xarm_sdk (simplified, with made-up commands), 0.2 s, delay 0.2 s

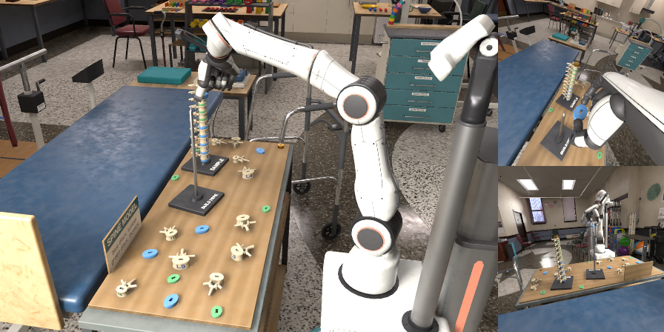R 613 -292 413, 34 -1 -94, -6 -100 -1, 25, tips 24 33 155, 24 96 157, 9 63 94, -14 59 84, -30 57 77. Base. Camera 229 1028 903, 15 -87 -48, -98 -17 0
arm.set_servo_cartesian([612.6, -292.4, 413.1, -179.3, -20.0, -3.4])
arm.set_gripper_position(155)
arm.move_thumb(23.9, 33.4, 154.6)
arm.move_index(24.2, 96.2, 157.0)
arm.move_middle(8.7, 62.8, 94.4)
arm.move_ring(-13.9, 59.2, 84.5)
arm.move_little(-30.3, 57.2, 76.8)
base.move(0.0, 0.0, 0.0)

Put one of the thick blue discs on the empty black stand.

arm.set_servo_cartesian([608.9, -290.5, 395.8, -179.4, -20.0, -3.4])
arm.set_gripper_position(61)
arm.move_thumb(24.1, 37.6, 153.5)
arm.move_index(24.8, 92.1, 155.8)
arm.move_middle(8.7, 62.7, 94.0)
arm.move_ring(-14.1, 59.3, 84.4)
arm.move_little(-29.8, 57.1, 76.9)
base.move(0.0, 0.1, 0.0)
